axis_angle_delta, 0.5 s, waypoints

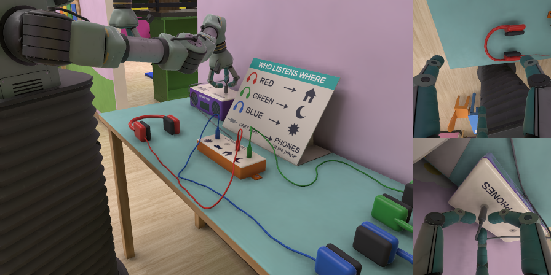R 734 -247 859, 32 -5 -95, 15 99 0, 26, tips 0 -21 132, 17 10 133, -19 11 133. L 442 -21 997, 0 0 -100, 0 -100 0, 142, tips 0 82 147, 71 -41 147, -71 -41 147. Camera -374 -880 1196, 77 50 -40, 55 -84 0

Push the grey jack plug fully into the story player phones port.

right position: 0.0 0.0 0.8; rotation: -0.39 -0.44 -0.81 0.2; gripper: 1.5; thumb: 0.0 0.5 0.0; index: -0.6 -0.3 0.0; middle: 0.5 -0.3 0.0
left position: 0.0 0.0 0.0
